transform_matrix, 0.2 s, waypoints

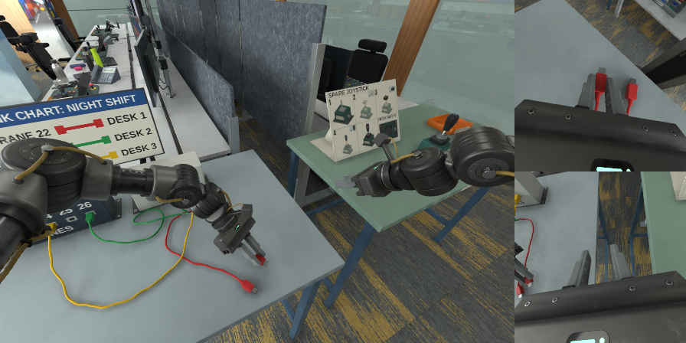R 564 -294 1038, 64 38 -67, 50 -86 -1, 33. L 442 -40 892, -43 -59 -68, -81 59 0, 17. Base. Camera 136 -10 1452, 76 -7 -64, -10 -100 0
right matrix: 0.581 0.502 0.641 0.564 0.333 -0.865 0.376 -0.294 0.743 -0.005 -0.669 1.038; gripper: 0.033
left matrix: -0.399 -0.810 -0.430 0.442 -0.554 0.586 -0.591 -0.040 0.731 0.002 -0.683 0.892; gripper: 0.017
base: 0.000 0.000 0.000

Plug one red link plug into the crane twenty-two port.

right matrix: 0.581 0.502 0.641 0.563 0.334 -0.865 0.375 -0.293 0.743 -0.004 -0.670 1.038
left matrix: -0.318 -0.884 -0.343 0.445 -0.604 0.468 -0.645 -0.002 0.731 0.003 -0.683 0.921; gripper: 0.000
